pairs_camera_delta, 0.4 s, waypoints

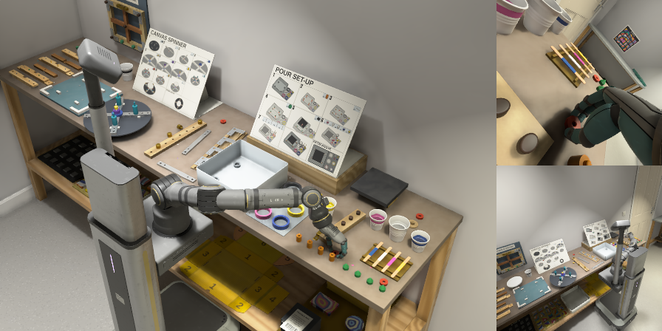R 288 285 1900, 1 79 61, 75 40 -52, 18, tips 13 23 104, 20 54 105, 5 55 105. Base. Camera 2248, -1 -79 -61

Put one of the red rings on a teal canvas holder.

position x=-23 y=-73 z=-19 rotation rx=+0.3 ry=-0.4 rz=-0.2 grip=-15 thumb thumb_x=+0 thumb_y=+11 thumb_z=-3 index index_x=-1 index_y=-6 index_z=-2 middle middle_x=+0 middle_y=-7 middle_z=-2 | base forward=+0 left=+0 turn_left=+0.0
